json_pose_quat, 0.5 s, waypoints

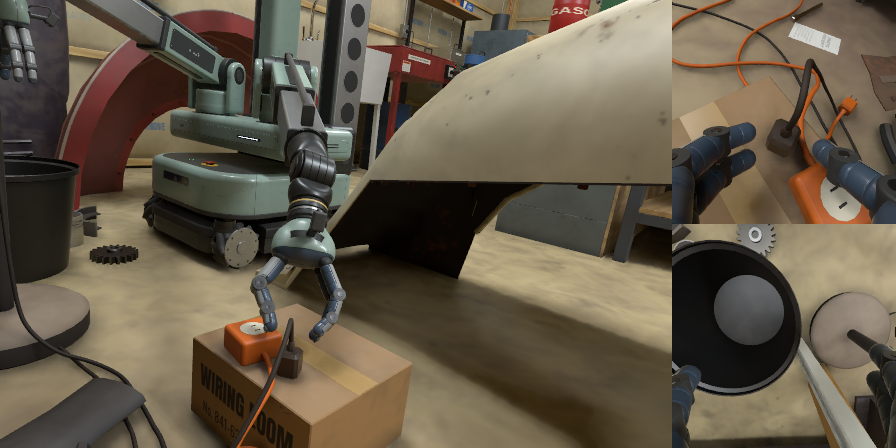R 667 53 454, 0 0 -100, 0 100 0, 126, tips 0 -75 146, 12 74 147, -12 74 147. L 557 806 178, 52 48 -71, 77 -63 13, 43, tips 0 31 146, 12 -30 147, -12 -30 147. Camera 937 1189 449, -73 -64 -24, -67 73 10
{"right": {"position": [0.667, 0.053, 0.454], "rotation": [0.000, 0.000, -1.000, 0.001], "gripper": 0.126, "thumb": [0.000, -0.075, 0.146], "index": [0.012, 0.074, 0.147], "middle": [-0.012, 0.074, 0.147]}, "left": {"position": [0.557, 0.806, 0.178], "rotation": [0.105, -0.824, -0.419, -0.367], "gripper": 0.043, "thumb": [0.000, 0.031, 0.146], "index": [0.012, -0.030, 0.147], "middle": [-0.012, -0.030, 0.147]}}

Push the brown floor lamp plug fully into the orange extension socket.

{"left": {"position": [0.569, 0.821, 0.150], "rotation": [0.107, -0.823, -0.420, -0.367], "gripper": 0.044}}
